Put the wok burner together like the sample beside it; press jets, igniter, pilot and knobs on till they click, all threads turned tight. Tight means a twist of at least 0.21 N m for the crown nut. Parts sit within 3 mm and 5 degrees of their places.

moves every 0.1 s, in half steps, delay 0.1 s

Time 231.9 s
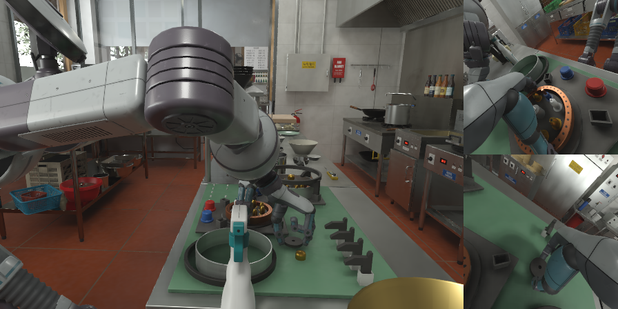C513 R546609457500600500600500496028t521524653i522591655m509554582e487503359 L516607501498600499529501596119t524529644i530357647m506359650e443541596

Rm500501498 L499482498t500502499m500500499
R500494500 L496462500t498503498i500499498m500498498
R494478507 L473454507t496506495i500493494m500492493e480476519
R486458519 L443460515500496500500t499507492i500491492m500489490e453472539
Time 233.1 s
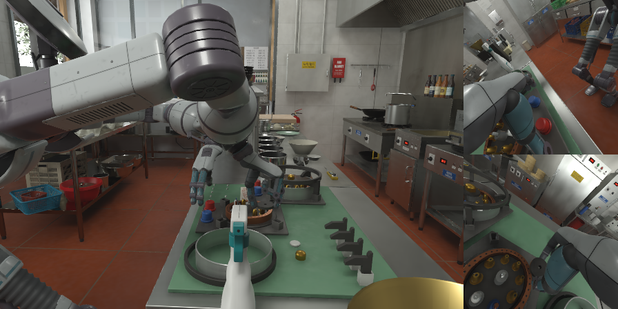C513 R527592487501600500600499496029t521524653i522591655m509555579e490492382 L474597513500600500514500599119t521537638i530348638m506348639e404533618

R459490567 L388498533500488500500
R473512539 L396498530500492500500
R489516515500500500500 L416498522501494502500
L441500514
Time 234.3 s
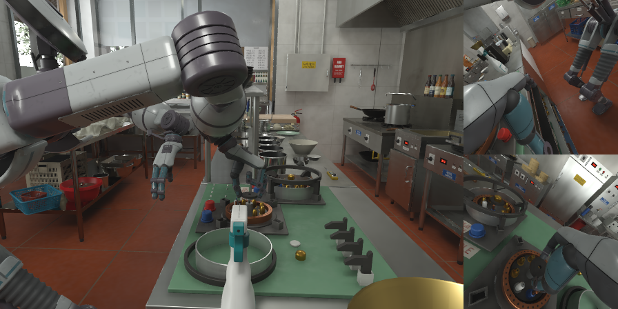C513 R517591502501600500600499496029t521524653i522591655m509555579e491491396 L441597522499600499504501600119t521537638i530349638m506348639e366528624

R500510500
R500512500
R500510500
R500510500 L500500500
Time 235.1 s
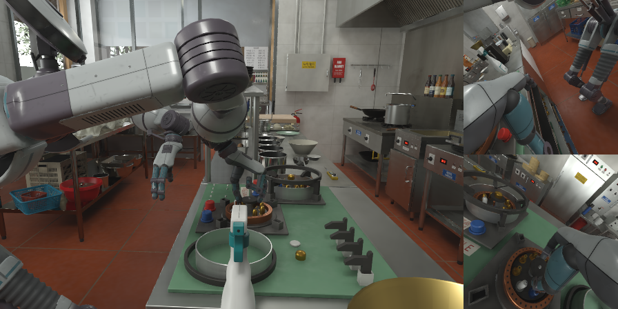C513 R517596502500600501600500496029t521524653i522591655m509555579e492494396 L442597522499600499504501600119t521537638i530349638m506348639e366528624

R500508500
hold
hold
R500502500t501509499i501492499
R500500500t500502500i500498500
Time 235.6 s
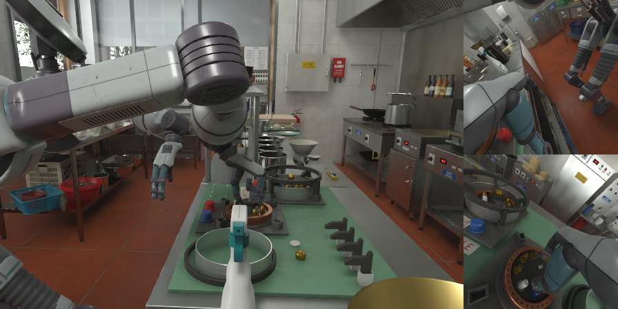C513 R517597502500600501600500496029t521524653i522591655m509555579e492495396 L442597522499600499504501600119t521537638i530349638m506348639e366528624

R500480500t500499500i500501500
R501460497
R512450478500504500500t500499500i500501500
R525458451500510500500t500498500i500502500m500500502e488468455
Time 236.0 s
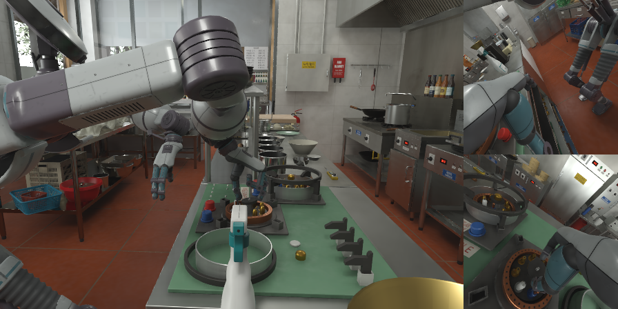C513 R517592501500600501600500496030t521523653i522592655m509555579e491493395 L442597522499600499504501600119t521537638i530349638m506348639e366528624

R540478419500516500500t500494500i499506500m500499507
R550492397499522498500i499507500m500500507
R555500388499526498500m500500507
R557500387500530500500m500500507e486500426
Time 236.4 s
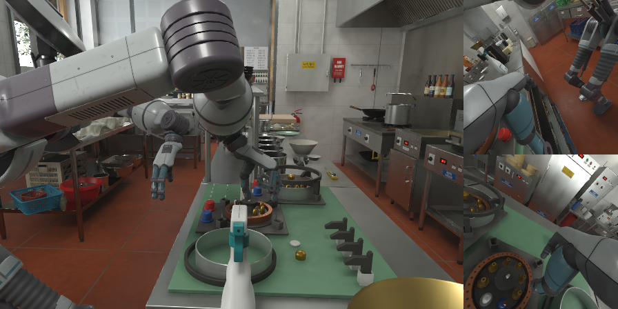C513 R526587483501600501599499483038t521518653i521598655m509555585e489489383 L442597522499600499504501600119t521537638i530349638m506348639e366528624

R557500387498532501500m500500506e485498433
R556500390497532499500m500500505e485502439
R556506390497530499500e484504442
R554516391497528499500
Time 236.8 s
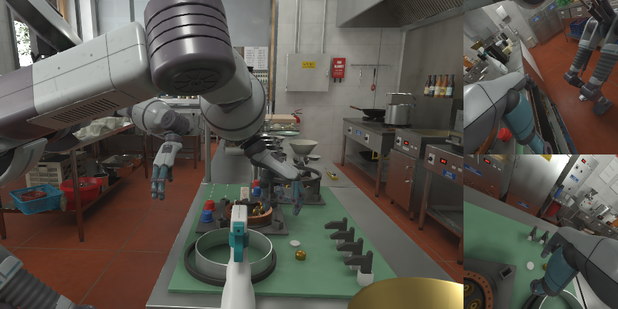C513 R538588459501600500592499461040t521517653i521599655m509555592e486490367 L441597522499600499504501600119t521537638i530349638m506348639e366528624

R547540409497522499500
R533566434497518499500
R519572466
R506558489
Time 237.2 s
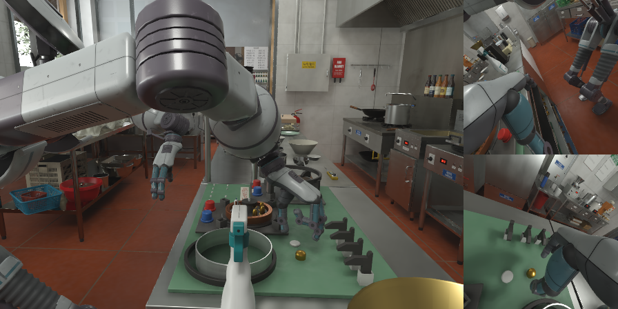C513 R547597441502600499585498447040t521517653i521599655m509555593e484495358 L442596522499600500504501600119t521537638i530349638m506348639e366528624

R500532500
hold
hold
hold
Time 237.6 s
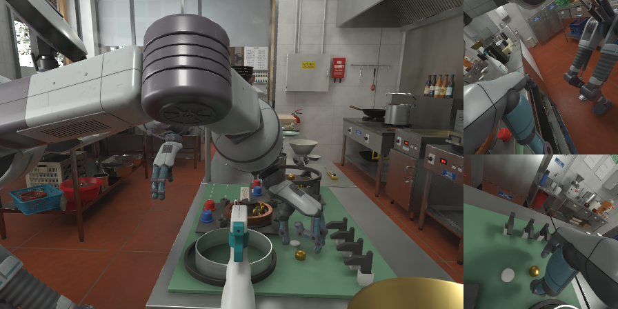C513 R547603441502600499585498447040t521517653i521599655m509555593e486500358 L442597522499600499504501600119t521537638i530349638m506348639e366528624

R500516500500502500500t500502500i500498500
R500530500t500505500i500495500e506510508
R500532500
R501520502t500504500i501495500
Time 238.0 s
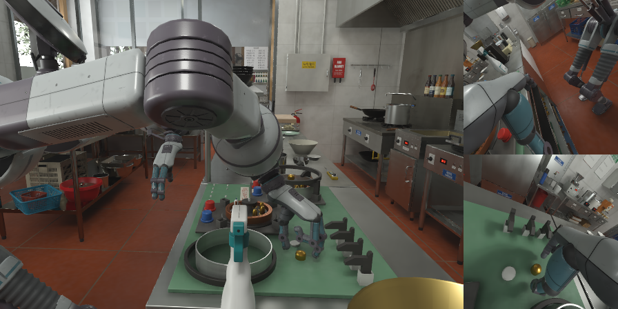C513 R547607441502600499584498446036t521519653i521597655m509555593e486501359 L442597522499600500504501600119t521537638i530349638m506348639e366528624

R498510501t500504500i501494500
hold
R500500500t500503500i500495500
Rt500503500i500495500
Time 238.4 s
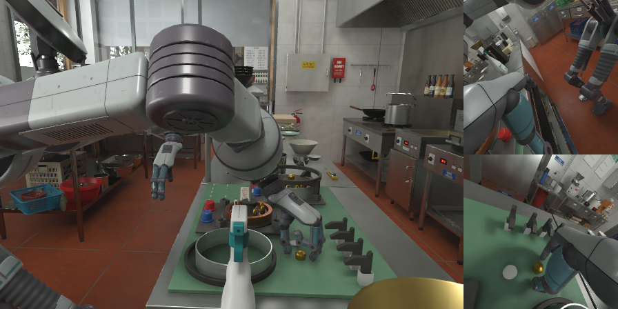C513 R547609441502600499584498446029t521524653i522591655m509555593e487502360 L442597522499600499504501600119t521537638i530349638m506348639e366528624

Rt500503500i500495500
Rt500504500i501494500
Rt500504500i501494500
Rt500504500i501495500
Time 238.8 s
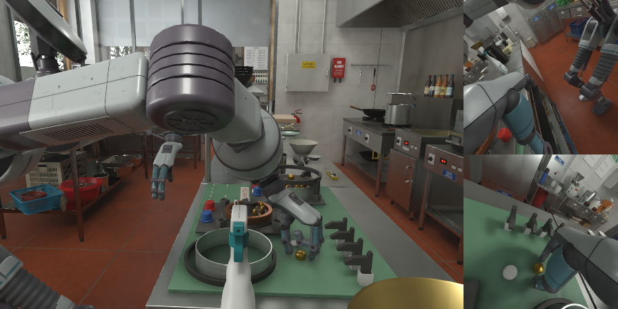C513 R547609441502600499584498446022t521527653i523585655m509555593e487502360 L442597522499600499504501600119t521537638i530349638m506348639e366528624

Rt500504500i500495500
Rt500504500i500495500
Rt500504500i500495500
Rt500504500i500500499
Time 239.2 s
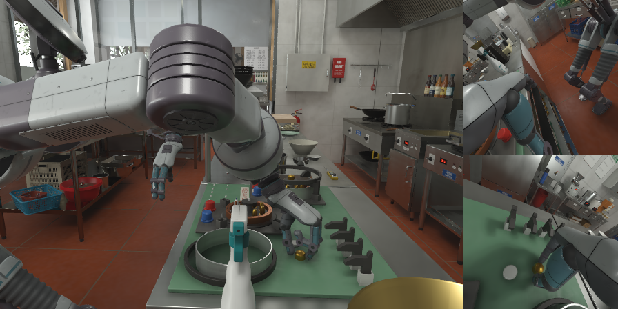C513 R547609441502600499584498446015t521532653i523579655m509555593e487502360 L442597522499600499504501600119t521537638i530349638m506348639e366528624

Rt500505500i500502500
Rt500503499i501495499m500500499
Rt501507498i502488497m500500496
Rt501511497i503482495
Rt501513497i502485496m500500496
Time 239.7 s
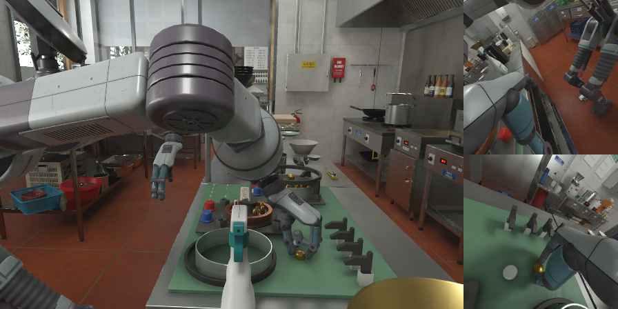C513 R547609441502600499584498446012t521534653i524578655m509555592e487502360 L442597522499600499504501600119t521537638i530349638m506348639e366528624

Rm500500496
Rm500500496
R500498500m500500496
R498494501m500500496
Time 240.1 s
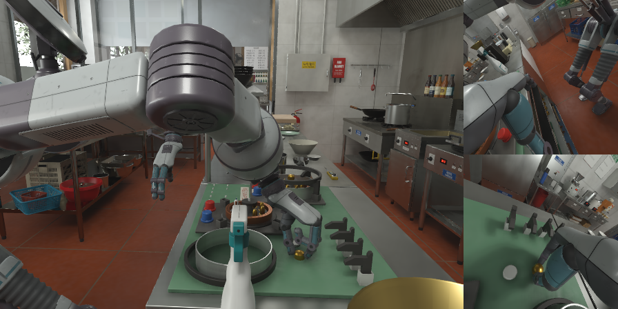C513 R547609441502600499584498446012t521533653i524576655m509555586e487502360 L442597522499600499504501600119t521537638i530349638m506348639e366528624

R495476509500498500500
R490456522500492500500t502514496i502488496m500500496
R476448551500482500500
R461454579500472500500m500500497
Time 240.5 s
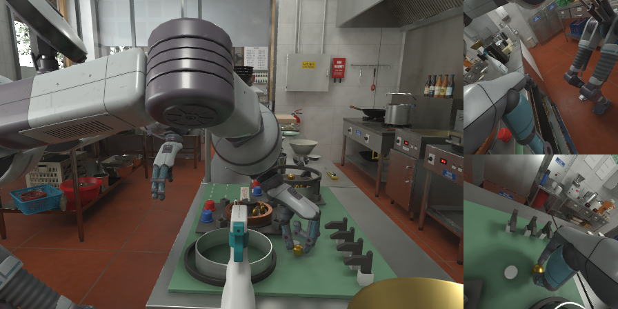C513 R546604443502600499586498448012t521533653i524575655m509555582e486500360 L442597522499600500504501600119t521537638i530349638m506348639e366528624

R452460598500464500500e504468542
R449466606501460502500e505472543
R447470607501456502500e506480545
R447470607501454502500e505482543
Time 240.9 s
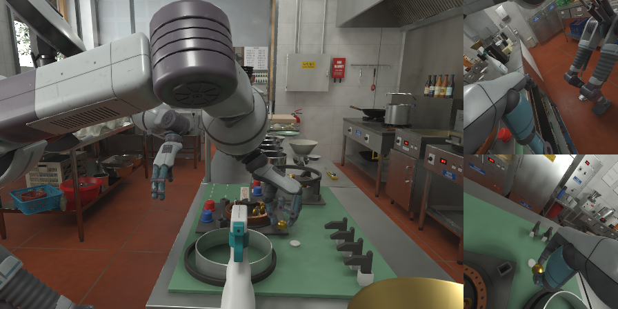C513 R537596462502600499596498471011t521534653i524576655m509555579e487493368 L442597522499600500504501600119t521537638i530349638m506348639e366528624

R447468607501454502500e504480546
R447470607501456502500e505484548
R450472603501462502500e504486552
R454478597503468501500e505492554
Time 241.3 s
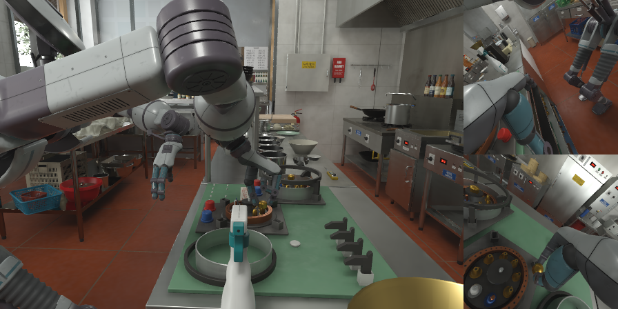C513 R525589485501600499600499504011t521534653i524576655m509555579e488489378 L442597522499600500504500600119t521537638i530349638m506348639e366528624

R463496574503478501500e506500545
R477512544503488501500
R491516519
hold
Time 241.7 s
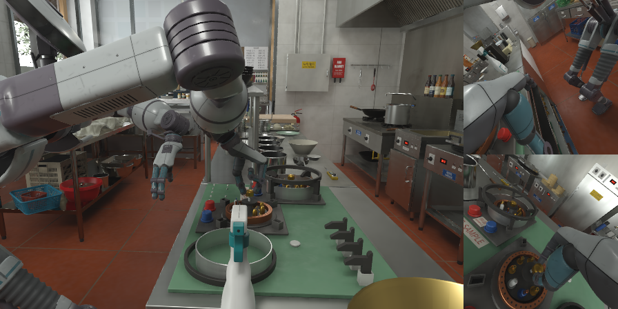C513 R517588501501600499598499521011t521534653i524576655m509555579e489489388 L441597522499600499504501600119t521537638i530349638m506348639e366528624

R502500499500500500500
hold
hold
R502502499
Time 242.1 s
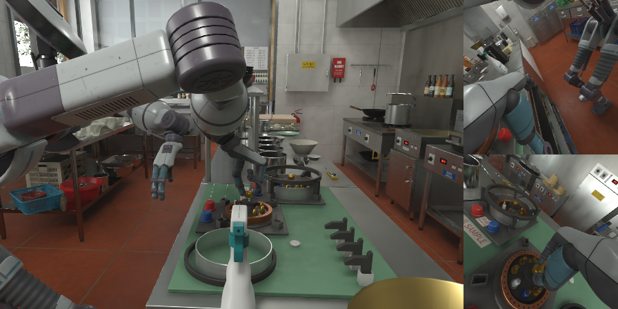C513 R517589502501600500598499521011t521534653i524576655m509555579e490489389 L442597522499600500504501600119t521537638i530349638m506348639e366528624

R506504500499498498500
R506508500498498496500
R502510499
R497512499
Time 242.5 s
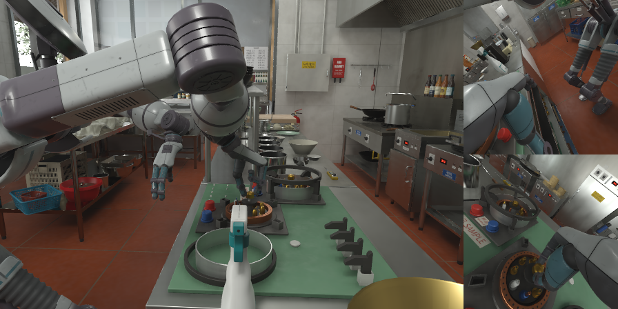C513 R518590502502600499598498522011t521534653i524576655m509555579e490490389 L442597522499600500504501600119t521537638i530349638m506348639e366528624

R498512501
R500498500
hold
Rt503512498m500501499
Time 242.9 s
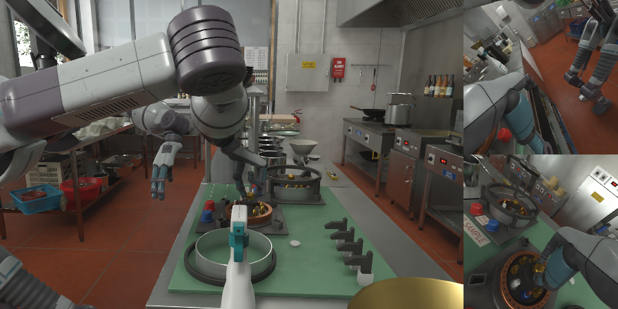C513 R518590502502600499598498522011t521534652i524577655m509555579e490490389 L441597522499600500504501600119t521537638i530349638m506348639e366528624

hold
hold
hold
R500498500
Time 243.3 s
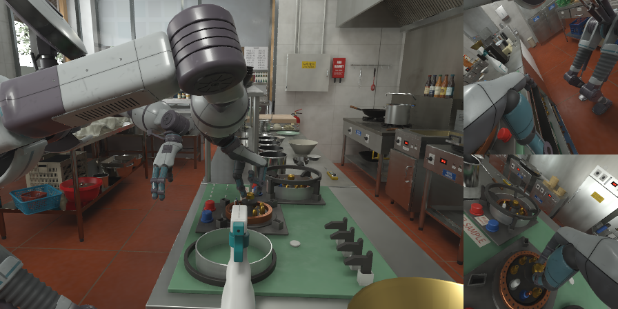C513 R518590502502600499598498522012t522534653i524576655m509556578e490490389 L442597522499600499504501600119t521537638i530349638m506348639e366528624

R500494500
R500492500
R500492500
hold
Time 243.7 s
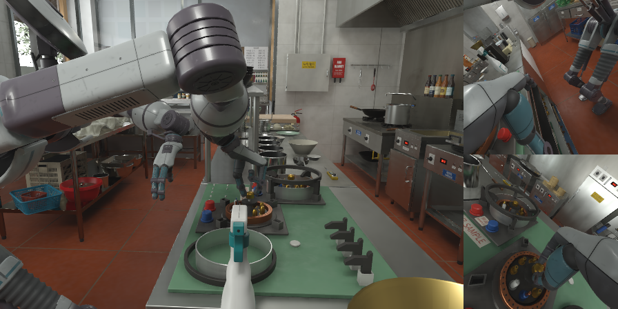C513 R518589502502600499598498522012t523534653i524576655m509556578e490490389 L442597522499600499504501600119t521537638i530349638m506348639e366528624

hold
hold
R500502500
R497502499502500499500
R497506499
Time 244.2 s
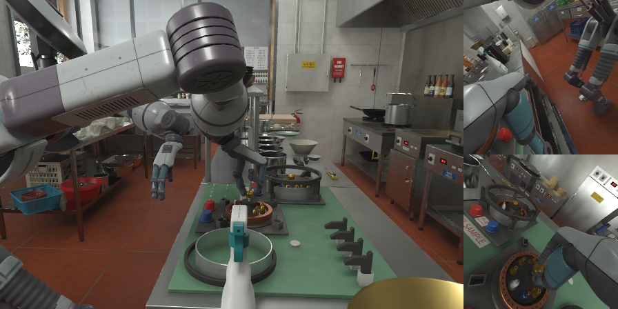C513 R518589502502600499598498522012t523534653i524576655m509556578e490490389 L442597522499600499504501600119t521537638i530349638m506348639e366528624

R500508500
R500510500
R500512500t501513496
R500514500
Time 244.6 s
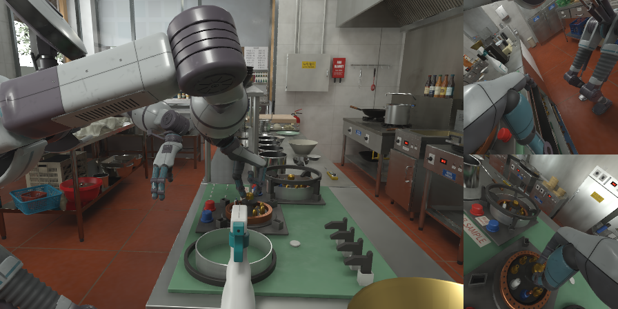C513 R518591502503600500598497522012t523534653i524576655m509556578e490491389 L442597522499600499504501600119t521537638i530349638m506348639e366528624

R502512499
R500498500
hold
hold
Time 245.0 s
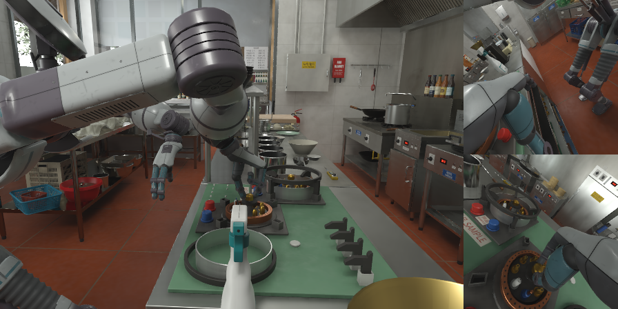C513 R518591502503600500598497522011t523534652i524576654m509556578e490492389 L441597522499600500504501600119t521537638i530349638m506348639e366528624

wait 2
R502502499
R502502499500506500500
R502502499500520500500
R500504500500532500500
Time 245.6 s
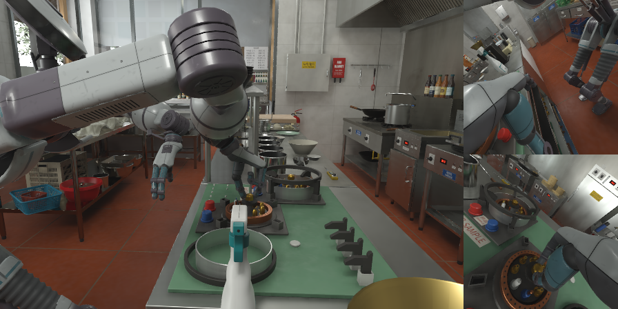C513 R518591502503600500598497519011t523534652i524575654m509556578e490491389 L441597522499600500504501600119t521537638i530349638m506348639e366528624

R499502498500542500500
R499502498500550500500
R499504498500556500500
R499504498497562499500e501506565
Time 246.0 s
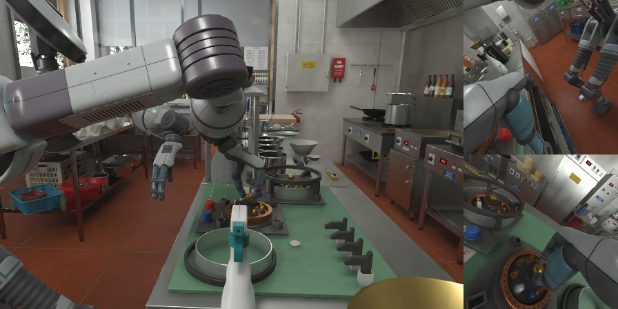C513 R518591502502600500599498486011t522534652i524575654m509556578e491492397 L442597522499600500504500600119t521537638i530349638m506348639e366528624

R497502499497564499500
R498502501497566499500
R498504501498566501500
R497504499498566501500
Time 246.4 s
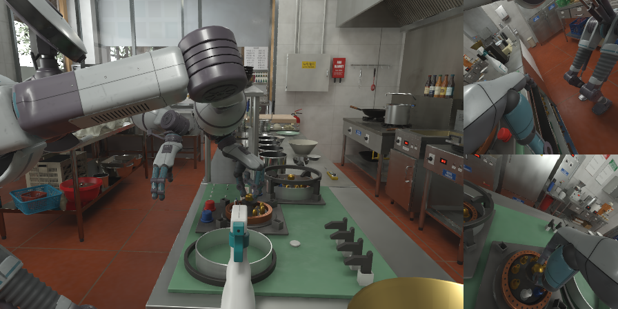C513 R517591501502600499582498443011t522534652i524575654m509556578e491495409 L442597522499600500504500600119t521537638i530349638m506348639e366528624

R497502499498564501500
R498502501498560501500
R498502501498556501500e506552530
R498502501498550501500e509562516
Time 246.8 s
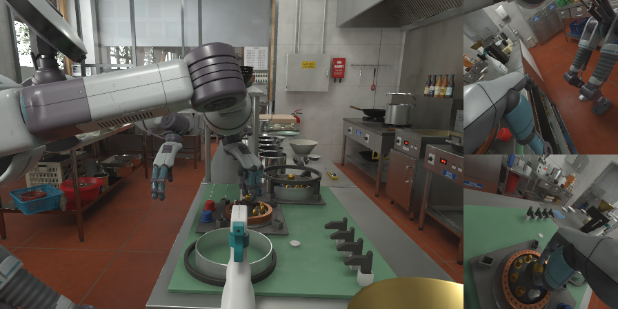C513 R517591501501600499548498413011t522534652i524575654m509556578e492501419 L442597522499600500504500600119t521537638i530349638m506348639e366528624

R498504501500542500500e508564510
R498504501500532500500e506554510
hold
R500504500498504501500
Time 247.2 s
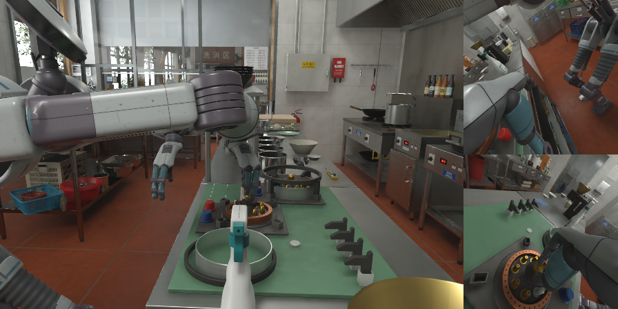C513 R516591501501600499522498403011t522534652i524575654m509556578e493513421 L442597522499600500504501600119t521537638i530349638m506348639e366528624

hold
R500504500
R500504500500500500500t501508499i501493498
R500506500t500501500i500499500
R501508502t500499500i500501500
R502512504503500501500
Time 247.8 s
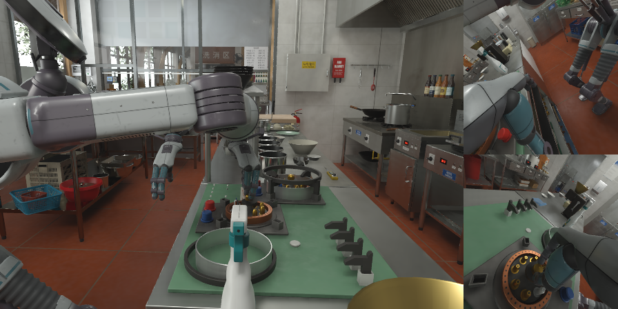C513 R516591501501600498522498402012t522534653i524576655m509556578e493514421 L442597522499600500504501600119t521537638i530349638m506348639e366528624

R497514503t500499500i500501500
R481510497503500501500
R472502486t500496500i499503500e500478485
R485500469i499508499m500499506e499458477
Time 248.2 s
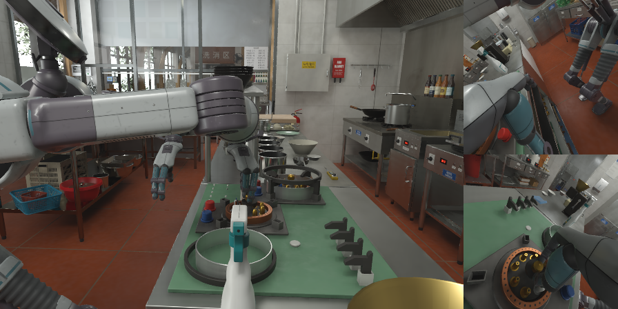C513 R514594501500600500522500402014t521532652i524578655m509556578e493515421 L442597522499600499504501600119t521537638i530349638m506348639e366528624

R504498468i498509500m500498509e497450482 Le498498501
R517500489t500499501i499506500m500499506e493462505
R524500512t501501501m500500504e493480520
R531500517t503503501m500500503e498506516
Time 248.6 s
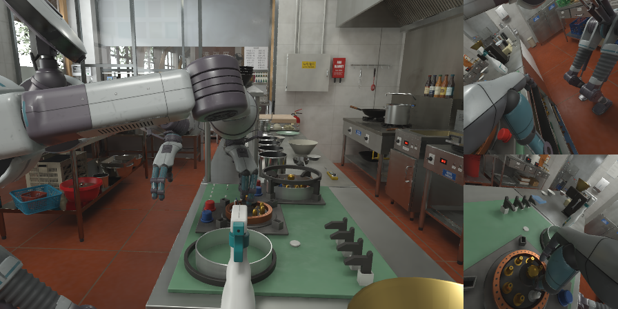C513 R514593497500600500522500402024t518527653i522587655m509554586e493506418 L441597522499600500504500600119t521537638i530349638m506348639e366528624

R535500507t505505500e504520505
R536502494m500500503e505516496
R526500504t505508499m500500503e502522506
R500500548t504510499e499554535
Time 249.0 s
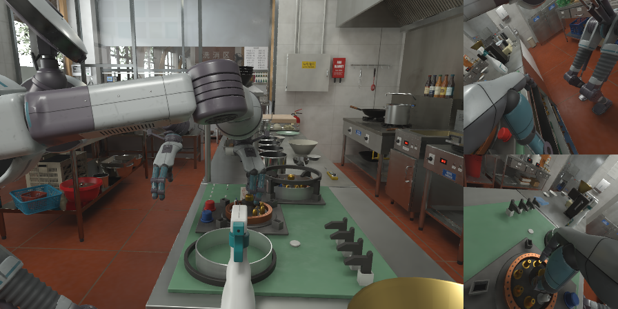C513 R521593499500600500522500402026t522524654i522587655m509554589e493508420 L442597523499600499504501600119t521537638i530349638m506348639e366528624

R479500569t502509499m500500503e495556550
R473502539t499501500
R474500500t498498500
R469500487i500494499
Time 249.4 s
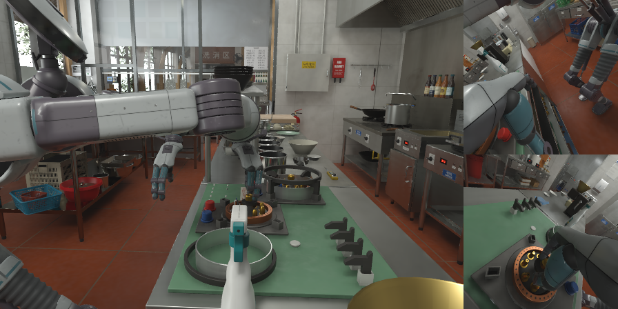C513 R518593507501600499522499402020t523533653i523592655m509554592e492516427 L442597523499600499504501600119t521537638i530349638m506348639e366528624

R465500493t499497500i500492499
R466500507i500491499
R478502498t499499500i500491499
R499502455i500491499e505466459
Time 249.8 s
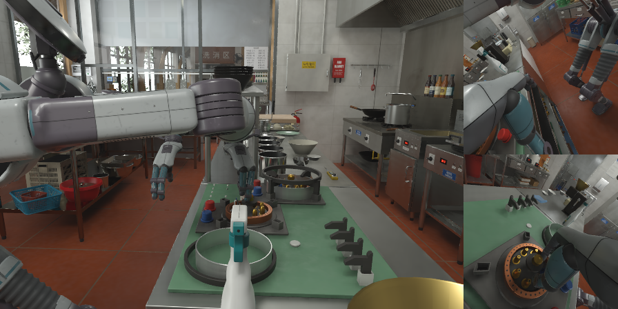C513 R512593506501600500522500402022t522530653i522590655m509554592e493516424 L441596522499600500504500600119t521537638i530349638m506348639e366528624

R517500430i501492499e503434449
R524498460i500497500e494438481
R524498501i499502500
R530500516t503505500i499504501
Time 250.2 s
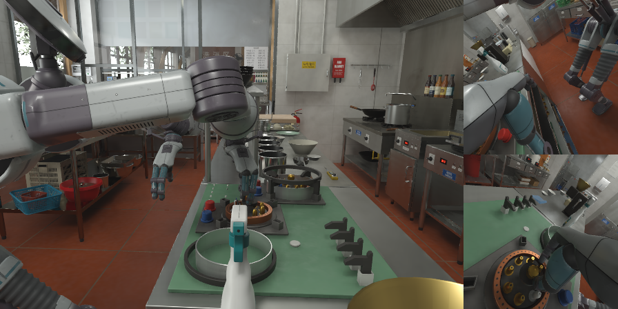C513 R514593497500600500522500402022t518525654i523581654m509554592e493507418 L441596522499600500504500600119t521537638i530349638m506348639e366528624

R536500509t504506499i499504500e504518505
R537500495t506507499i500503500e503520497
R525502503t506509499e503528503
R501500545t504510499i500501500e499552535
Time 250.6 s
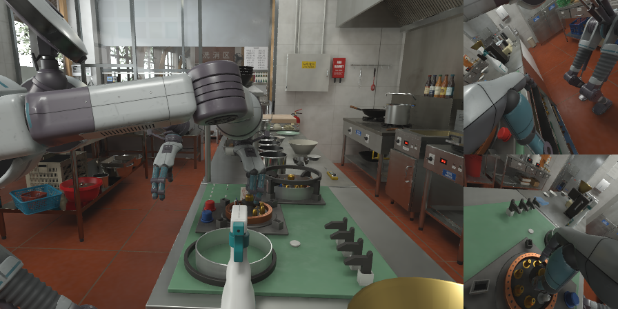C513 R521593499500600500522500402025t522525654i523586654m509554593e493509420 L442597523499600499504501600119t521537638i530349638m506348639e366528624

R476502568t501508499e494552554
R471504540t499500500e497530529
R475496502t498497500e502506495
R469500487i499494499
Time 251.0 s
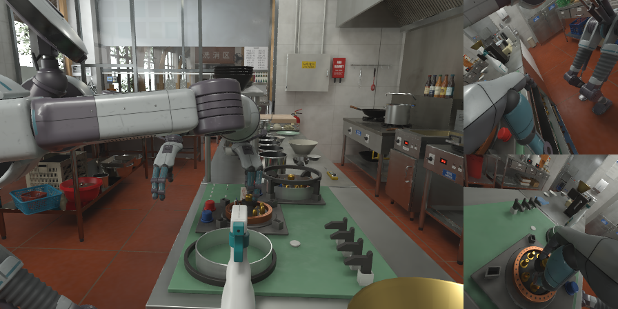C513 R518593507501600499522499402019t524533653i523592655m509554593e492516427 L442597523499600499504501600119t521537638i530349638m506348639e366528624

R465500493t498497500i499492499
R466500507500502500500i500491499
R476500499i500491499
R499502455i501490499e504462457
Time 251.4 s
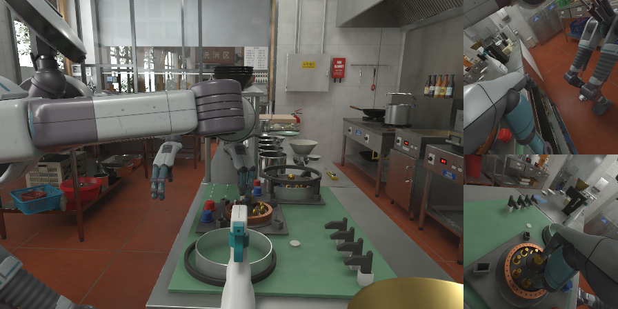C513 R512593506501600500521499402022t522530653i522590655m509554593e493517425 L441596522499600500504500600119t521537638i530349638m506348639e366528624

R518502430e503432449
R524498458e495440478
R524498501t500501500i499503500e494476511
R530500516t503506500i499505501e498504516
